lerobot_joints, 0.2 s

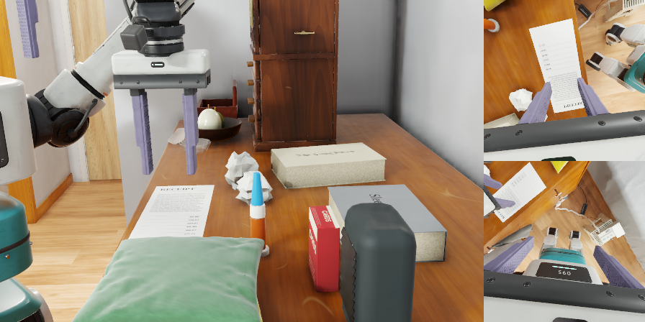R joints 149 1 -92 60 -35 115 -108, 304 23 251, 0 0 -100, 0 -100 0, 128. L joints -27 140 49 102 -46 92 -7, 391 239 73, -3 2 -100, -77 -64 1, 55. Torso joints 360. Camera 1002 -220 301, -68 68 -29, 71 70 -3
{"right_j1.pos": 148.9, "right_j2.pos": 0.7, "right_j3.pos": -91.5, "right_j4.pos": 60.0, "right_j5.pos": -34.8, "right_j6.pos": 115.1, "right_j7.pos": -108.1, "right_grip.pos": 100, "left_j1.pos": -26.5, "left_j2.pos": 139.6, "left_j3.pos": 48.9, "left_j4.pos": 101.6, "left_j5.pos": -45.8, "left_j6.pos": 92.2, "left_j7.pos": -6.7, "left_grip.pos": 43, "t1.pos": 359.8}

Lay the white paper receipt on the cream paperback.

{"right_j1.pos": 148.9, "right_j2.pos": 0.7, "right_j3.pos": -91.5, "right_j4.pos": 60.1, "right_j5.pos": -34.7, "right_j6.pos": 115.1, "right_j7.pos": -108.1, "right_grip.pos": 100, "left_j1.pos": -27.9, "left_j2.pos": 139.8, "left_j3.pos": 49.6, "left_j4.pos": 101.0, "left_j5.pos": -46.3, "left_j6.pos": 92.0, "left_j7.pos": -3.1, "left_grip.pos": 43, "t1.pos": 359.9}
